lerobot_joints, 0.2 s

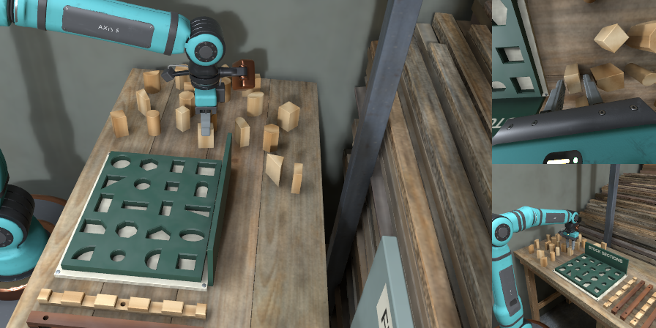R joints -9 -4 110 0 75 2, 595 89 62, 0 0 -100, -13 99 0, 35. Camera 695 -863 791, 0 75 -67, 100 3 4
{"j1.pos": -9.4, "j2.pos": -4.4, "j3.pos": 109.5, "j4.pos": 0.2, "j5.pos": 75.0, "j6.pos": 1.9, "grip.pos": 32}

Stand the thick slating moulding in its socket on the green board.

{"j1.pos": -9.5, "j2.pos": -4.4, "j3.pos": 110.7, "j4.pos": -0.2, "j5.pos": 73.4, "j6.pos": 2.1, "grip.pos": 32}
